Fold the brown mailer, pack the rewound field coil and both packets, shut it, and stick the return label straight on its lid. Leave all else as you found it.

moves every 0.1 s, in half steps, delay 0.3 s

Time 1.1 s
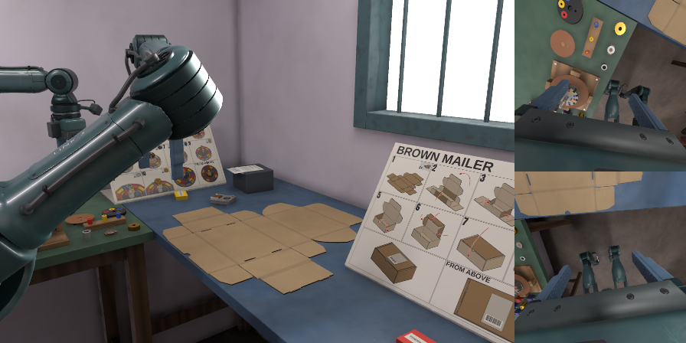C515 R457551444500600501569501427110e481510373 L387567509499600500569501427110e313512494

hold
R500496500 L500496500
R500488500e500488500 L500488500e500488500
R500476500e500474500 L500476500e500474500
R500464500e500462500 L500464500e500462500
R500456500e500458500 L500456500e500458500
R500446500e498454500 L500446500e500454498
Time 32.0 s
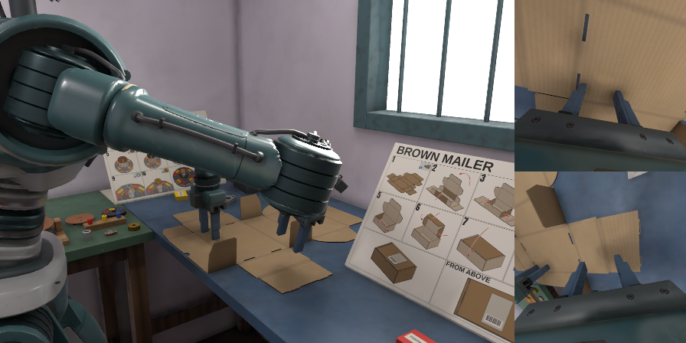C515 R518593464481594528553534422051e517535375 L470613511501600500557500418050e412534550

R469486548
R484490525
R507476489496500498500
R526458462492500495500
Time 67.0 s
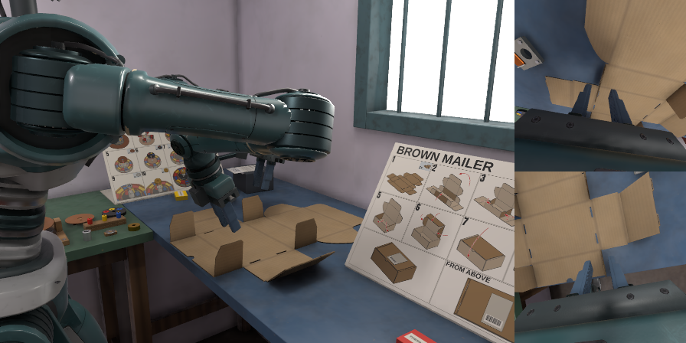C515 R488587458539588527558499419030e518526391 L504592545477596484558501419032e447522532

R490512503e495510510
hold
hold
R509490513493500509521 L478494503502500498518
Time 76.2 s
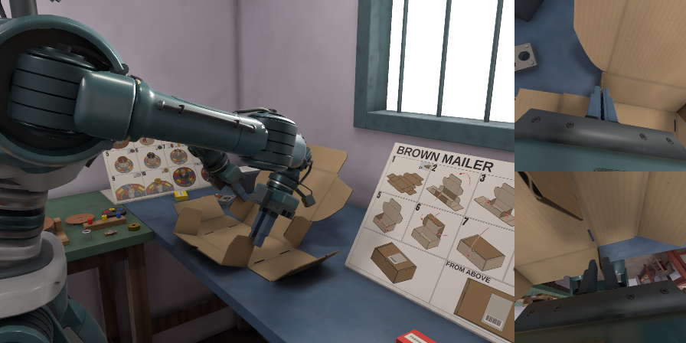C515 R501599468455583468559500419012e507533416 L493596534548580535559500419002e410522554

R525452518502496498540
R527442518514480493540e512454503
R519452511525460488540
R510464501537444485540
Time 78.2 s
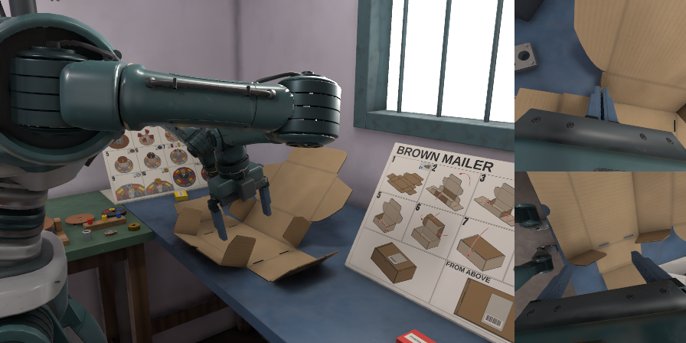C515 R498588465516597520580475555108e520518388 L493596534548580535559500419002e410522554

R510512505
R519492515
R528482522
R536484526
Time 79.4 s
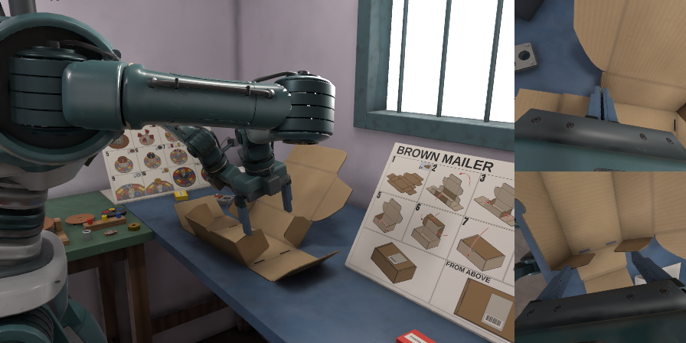C515 R512589476514597520578477558108e519518393 L493596534548580536559500419002e410522554

R511518507481498521500 L490514495509502491500e500510498
R504516502485498517500 Le504504498
R502512502 L496514500502500502520
R500510500
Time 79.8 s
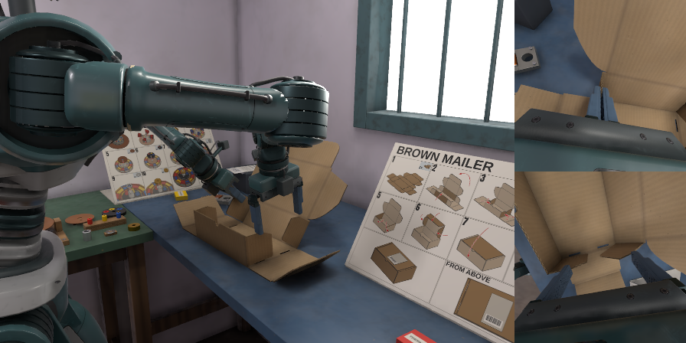C515 R516592479505599512579488560108e517521399 L491596533558569543559500419002e408525554

L500506502
R498510498 L500498500500502500500
R498510498500500500494 L496494498
R494510494 L475476490494502502500
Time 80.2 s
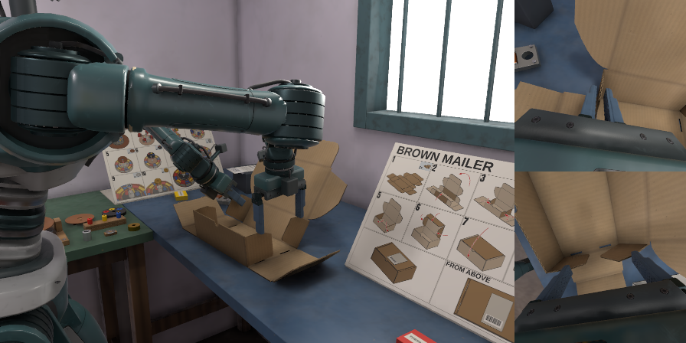C515 R517592480503599511579491560109e517521400 L490598532557570543559501419022e409526553

R489512491498500502485 L451458483486502507490
R487512489 L427456493467504516500
R487512489496500502487 L416464508450506525500
R487514491496500504500 L421472515444508526500
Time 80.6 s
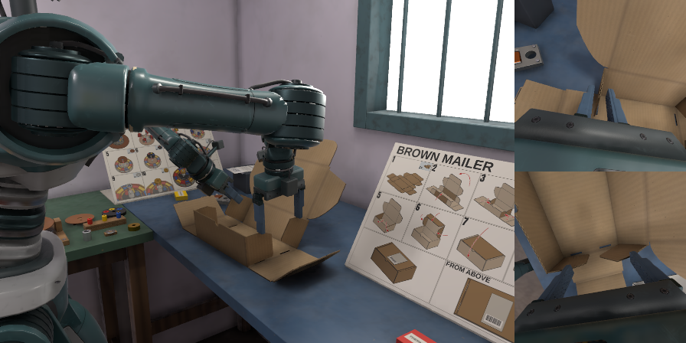C515 R516592479503599511579491560095e517521400 L485593530557573539558498419018e403523555

R489514491496500506500 L429476515445508524500
R489514491494500506490 L433480521447508524500
R487516489491500509500 L436490534445508520500
R489516491491498511489 L442500554447508514500
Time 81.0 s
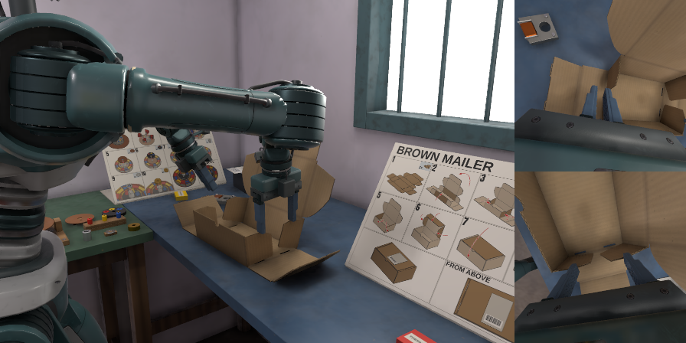C515 R514593478501599510579493560082e517521399 L468586533543590506556479420012e379513556

R491518493 L455518575452510503500
R496516496498500502495e498502506 L470534588459510493500
R498516496 L480548588469506490500
L489556571477504492500
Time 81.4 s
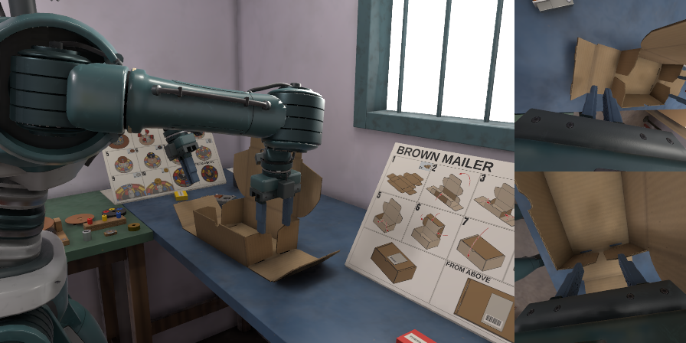C515 R513594477495600506579500561062e517522400 L455586544533589469554455429012e367512554

L501570542486504495500
L509574517494502496500e553522508
L508548503e530514504
L504516502e510504501
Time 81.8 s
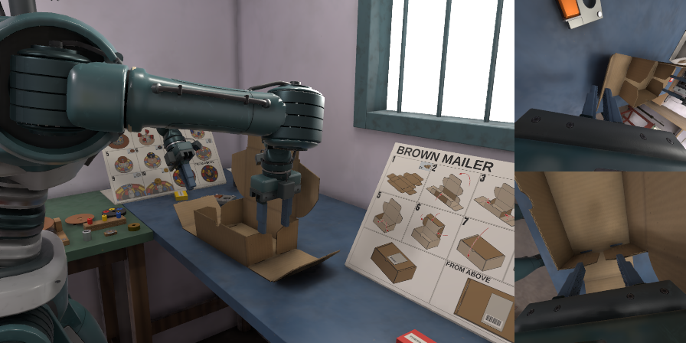C515 R513594477495600506579500561058e517522400 L453598558537580452549440437012e375516555

hold
hold
L511512485
L520524471500498500500
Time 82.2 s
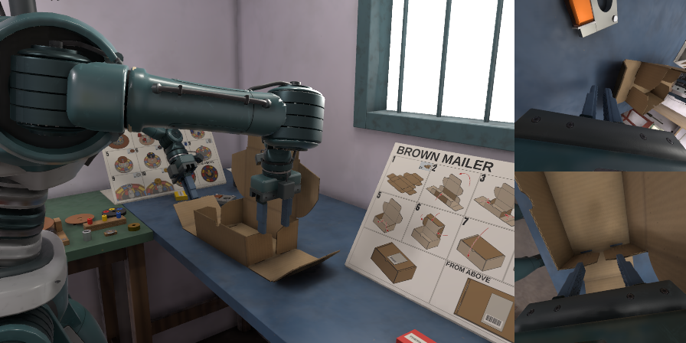C515 R513594477495600506579500561058e517522400 L453604559537579452548439437012e379518556

L524532462
L524526464
L520492473
L515458479498500500510
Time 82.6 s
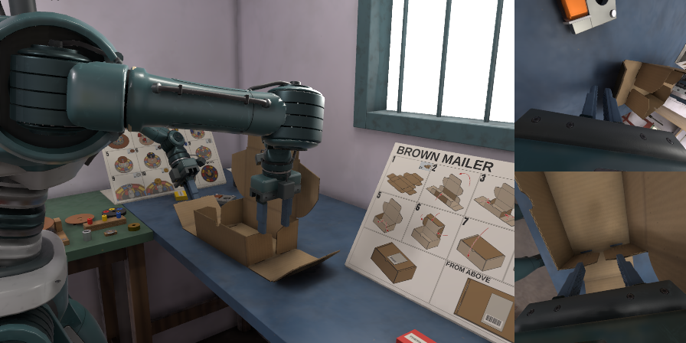C515 R513594477495600506579500561058e517522400 L457609554538579452548439437012e382519556

L513442485498498498500
L513442485498500498500
L520452477496500496500
L528466466494500494512
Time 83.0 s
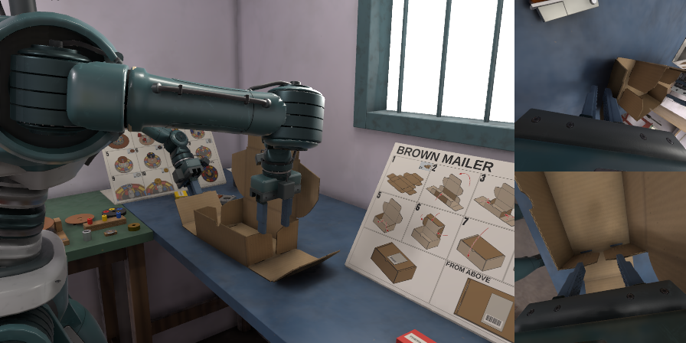C515 R513594476495600506579500561058e517522400 L460602549538579452548438438022e380517556

L533482458493498492500
L537494453495496490515e514498503
L539504451501492490500
R496514498498500500495 L541508451510488493516
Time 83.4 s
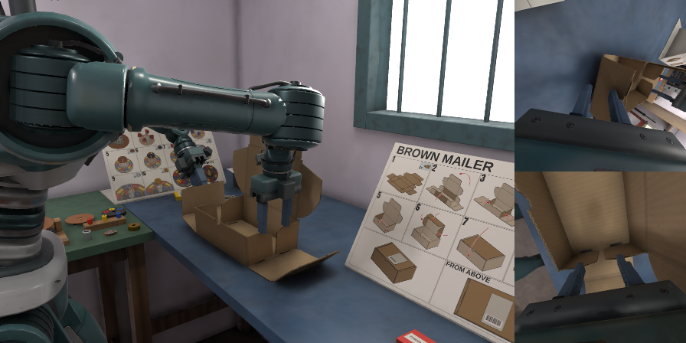C515 R513594476495600506579500561058e517522400 L465594542542575449546434440034e379516556

R498514498 L539506451518488499500
R502514498500500500489 L539500451524488502506
R504512498500498500500 L533494458530490506500
R506508498 L528492464533492510500
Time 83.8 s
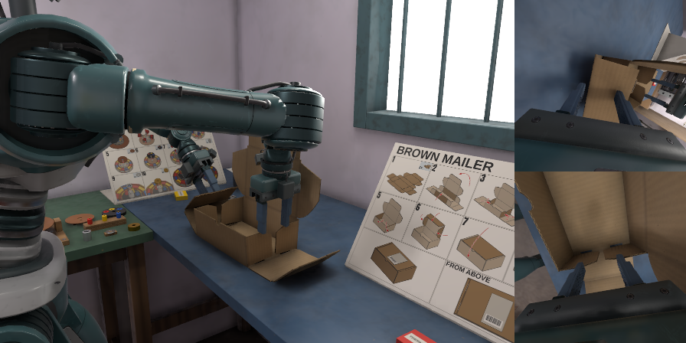C515 R512594477495600505579500561053e517522401 L474595532549576458548436440058e383515557

L526492468535494514500e564480500
L528496468539494515497e570498497
R500510498 L524504476543492517500
R500510498500500500500 L517512487545494517497
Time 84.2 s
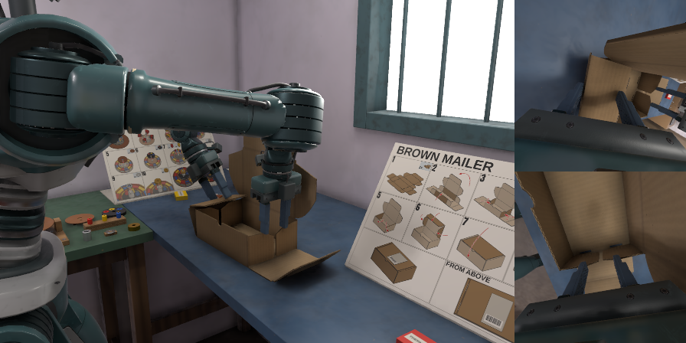C515 R513594477495600506579500562047e517522401 L480594523545587479554455429060e394508557

L508522495545496517500
L502530502543496515500
L496536506539498509500e572514473
L495540510536500506496
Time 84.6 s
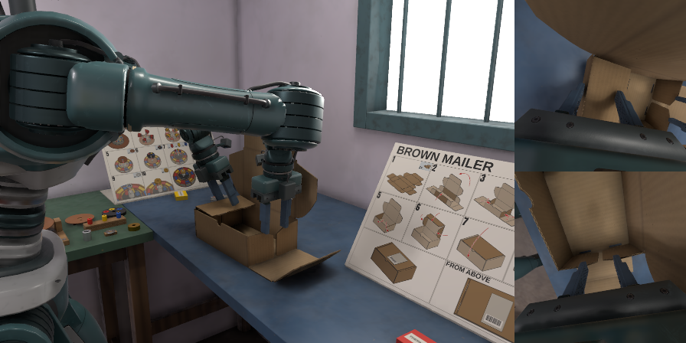C515 R513594477496600506578500562047e517522401 L483596519534593511561487422056e413509554

L493534511528502498500e531534484
L493528511518502493491e498544498
L491522513509500489500
L491514515503500488485
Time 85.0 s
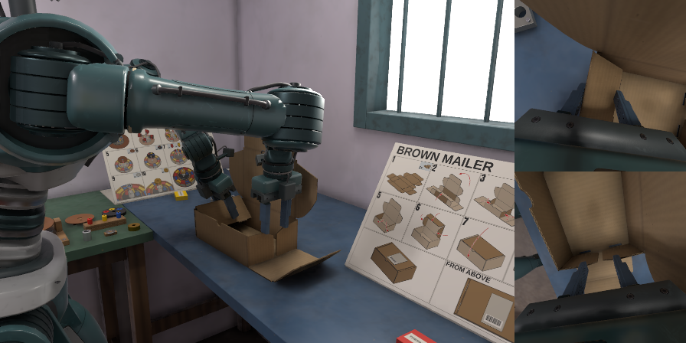C515 R513594477496600506578500562047e517522400 L482603521531588535561509422052e425513550

L491508513495500490500
L489508513491500493490
L491506511492500495490
L495504508496500498473
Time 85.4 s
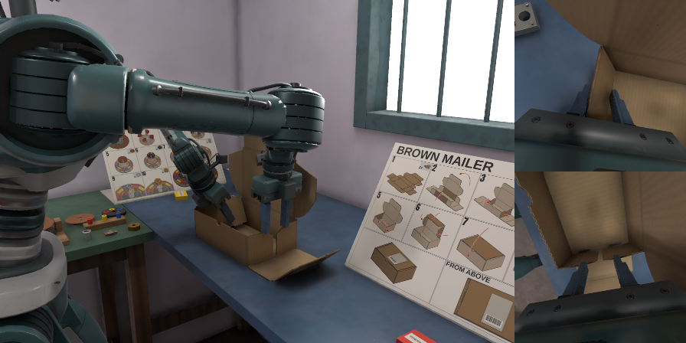C515 R513594477496600506578500562047e517522400 L481606523539585537562506422030e420518551

L498502506498498500500
L500502502
hold
hold
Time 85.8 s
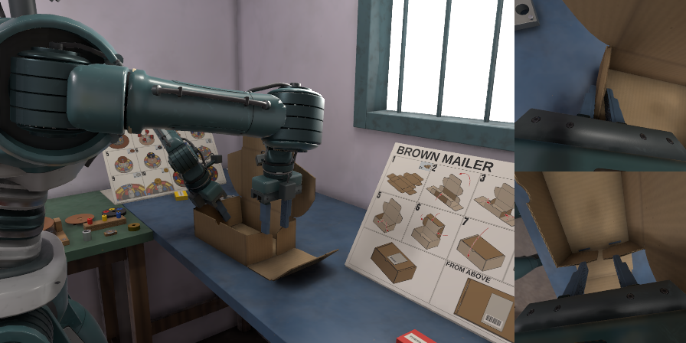C515 R513594477496600506578500562047e517522400 L479606524542585533562500422011e415518553

hold
hold
hold
hold
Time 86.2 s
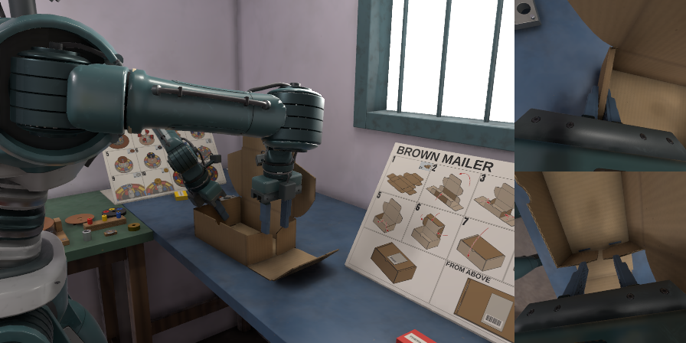C515 R513594477496600506578500562047e517522400 L479606524542585533562500422008e414518553

hold
hold
L502514500500500500507
L498526504
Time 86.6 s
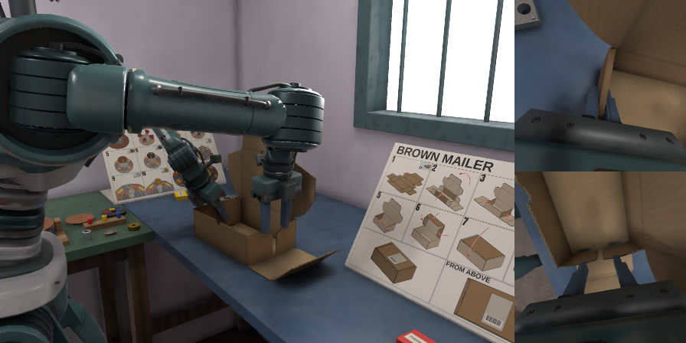C515 R513594477496600506578500562047e517522400 L479606524541585533562500422008e415518553

L498536504500498502507
L498540502
L498534502
L500534504
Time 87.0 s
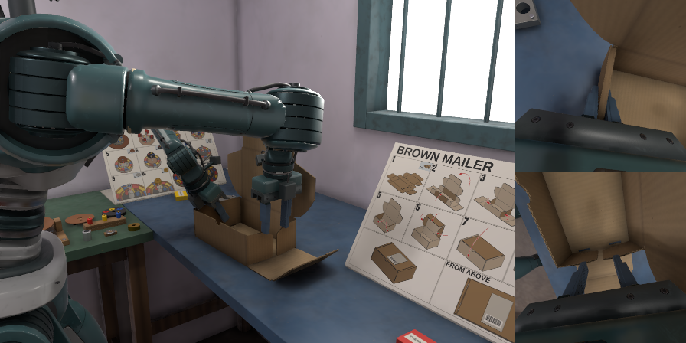C515 R513594477496600506578499562047e517522400 L479608525542584534563500422009e415520553

L500532504
L500528506504500498516
hold
L500526506506500500500
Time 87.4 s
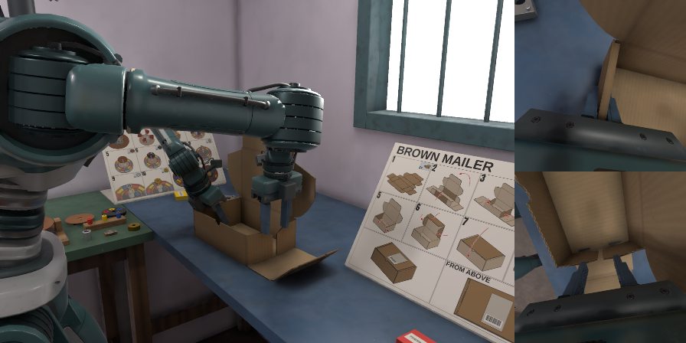C515 R513594477496600506579499562047e517522400 L479610524540586532563500422009e415520553

L497526512514500505500
L493528517523500510500
L495528514521500509500
hold
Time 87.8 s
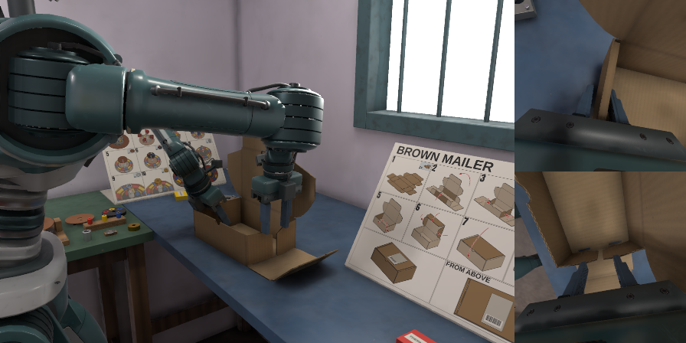C515 R513594477496600506578499562047e517522400 L478610525538586534562503422026e416520552

hold
L501528508
R496502498498502498500 L500526506506498496490
R489476485500506494500 L504516502495498488500
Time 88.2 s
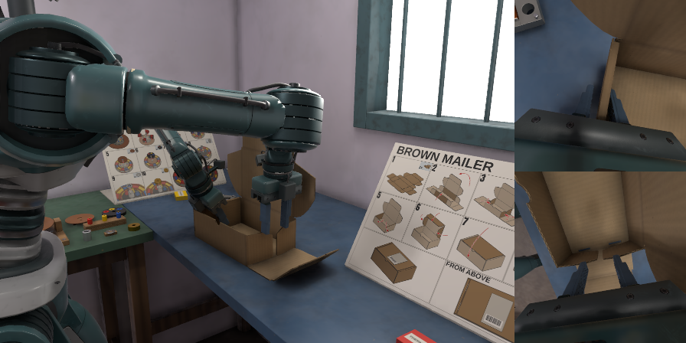C515 R513594477496600506579499562047e517522400 L478610525534586539562511422026e419520551

R486450471501514492465 L508506497489498481483
R501448460508534501500e518468439 L506504502495498484500
R515464453515552517500e516484415 L502504504
R527478450520564529500 L502506504
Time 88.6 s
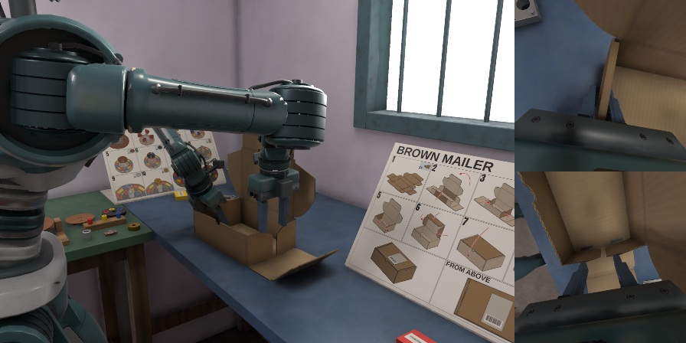C515 R512589473500600507582496558042e518519397 L478610524538586533562502422010e415521553

R533486448522568533500
R537492449520568533500
R543498451514568535500
R553512454507566542500
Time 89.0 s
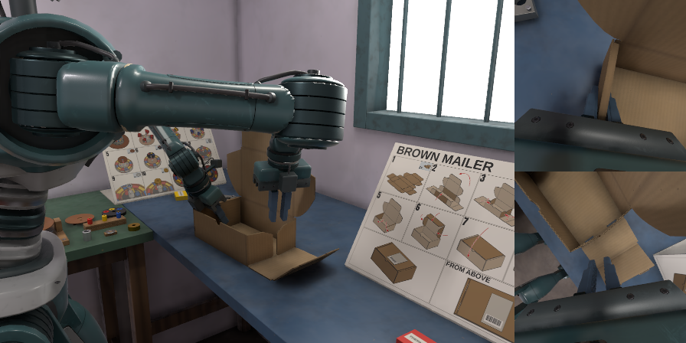C515 R516583463489597523598507518012e521519376 L479609524540586533563500422009e415521553

R563526456499562548500
R569534459495560550500
R572538461495558550500e494524496
R564544468495552544500
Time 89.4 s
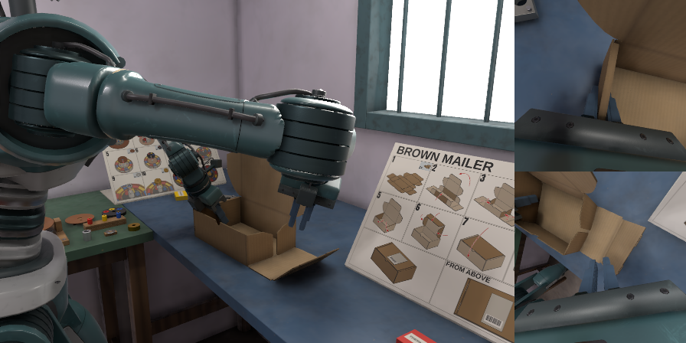C515 R527585452476590537589536471012e518524361 L479609524540586533563500422009e415521553

R551554477494542536500
R530570494495526522500
R513574507499512510500
R503548508
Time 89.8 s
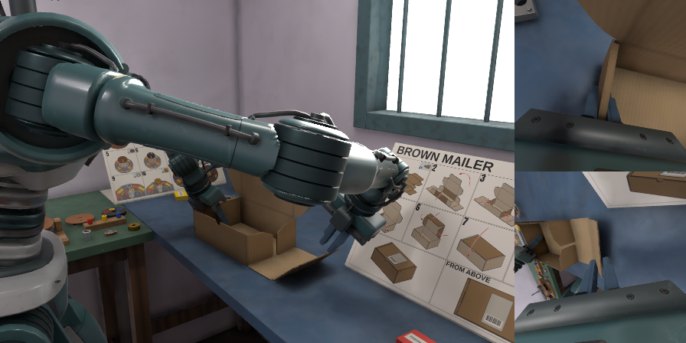C515 R541594445463580546555559441012e517530363 L479609524540586533563500422009e415521553

R500518502
hold
hold
R491510517
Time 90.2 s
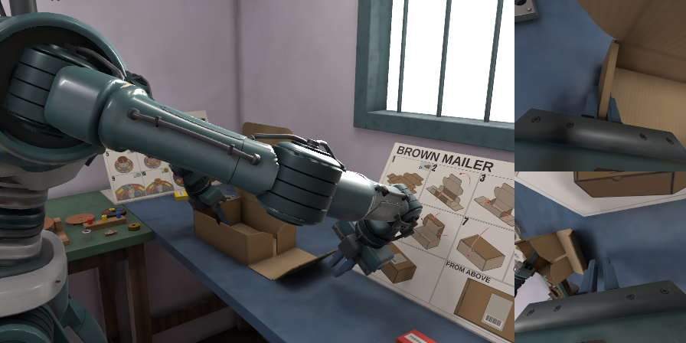C515 R543604446461579548549562438012e516536368 L479609524540586533563500422009e415521553

R480520533
R473528540500498502500
R474522536
R480490529502500500500e504492506
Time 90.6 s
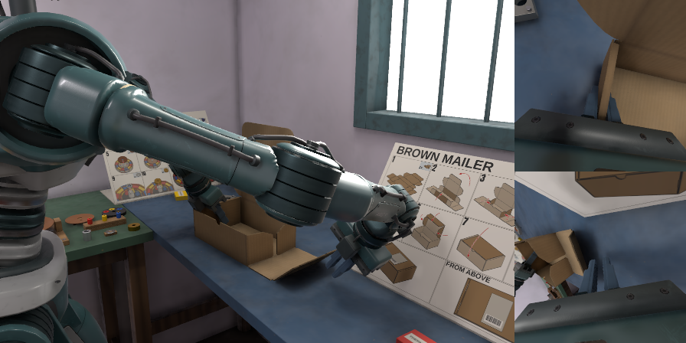C515 R540606450462579548549561438012e515537370 L479609524540586533563500422009e415521553

R485456521502500500510
R489440517
R487442517502500502500
R480452525504500504500
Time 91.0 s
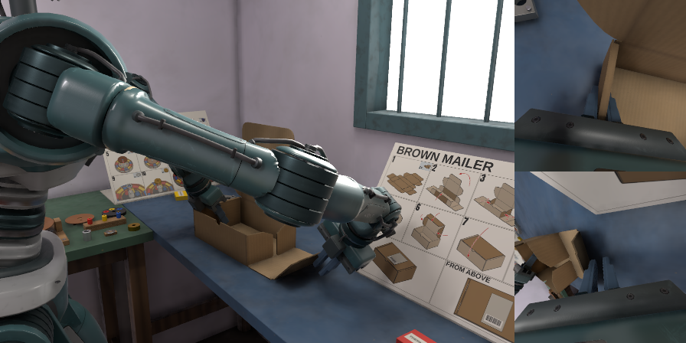C515 R536604456461578549549562439017e516537372 L479609524540586533563500422009e415521553

R472464536506500506512
R467480544508502503500
R465494546510506501516
R461504547510508495500e500502504
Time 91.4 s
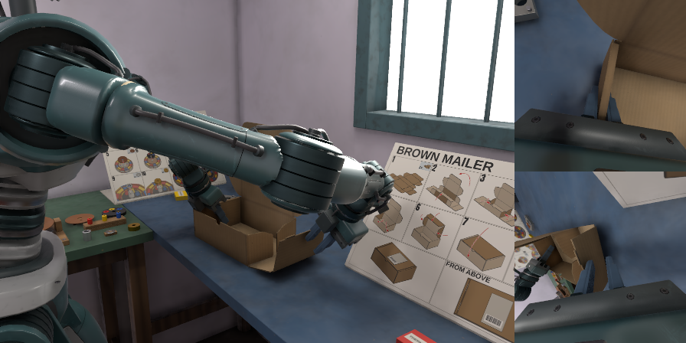C515 R531594461459576551548565441030e517533371 L479609525540586533563500422009e415521553

R459506549507510489516
R459502551501512482500
R459498549492512476505
R459496547486508473500
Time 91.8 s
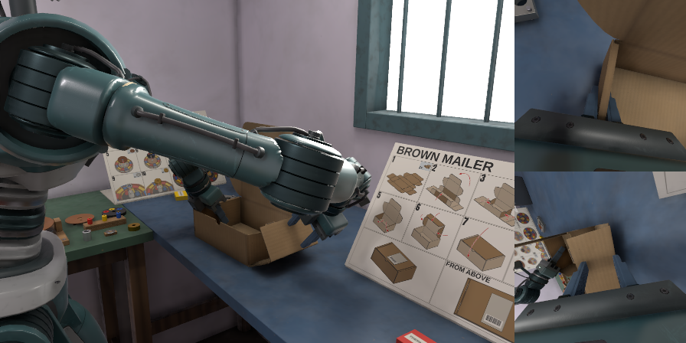C515 R524594471465574557547567442055e517534372 L479609525540586533563500422009e415521553

R457502547482506471500 L506506500502502498500
R455510547480506469500
R459518543478504469497
R470532530474504468500e490474593
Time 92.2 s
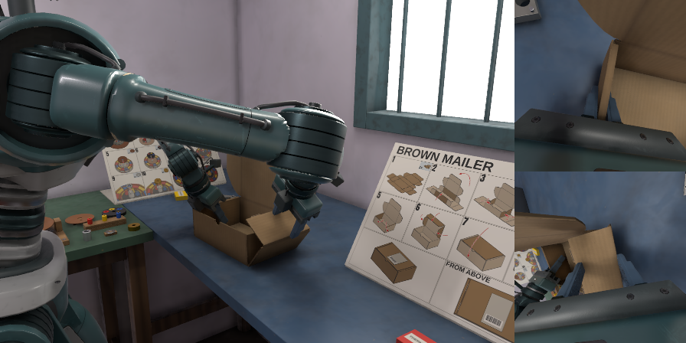C515 R518590479487585552555549433060e520523379 L478609525540585533563501423009e414521553

R483542515472504466500e484482589
R494554502472502464500e479496580
R500564496474502466500e477512570
R505576490480502469500e478524556
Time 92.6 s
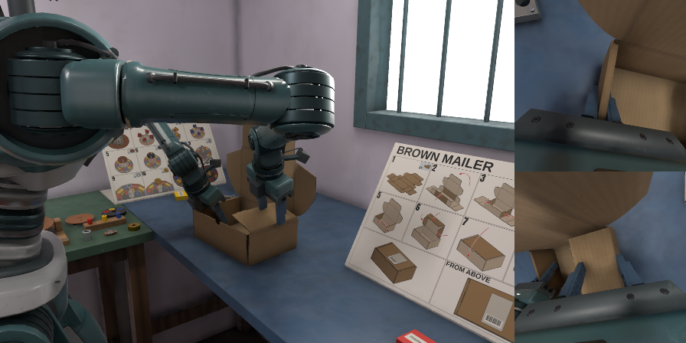C515 R511589486513592536562520424056e518514397 L478609525540585533563501423009e414521553

R509586485488502475496
R506506504500500502500 L504506504500500502500
R501504508503498512500
R506506506504500506505
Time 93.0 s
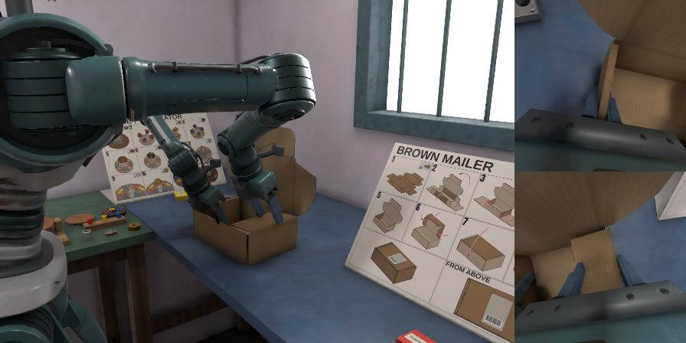C515 R513592485543588521562489422055e514512411 L478609525540585534563501423009e415521553

R502510498 L502504502
hold
hold
R509508489505500512500
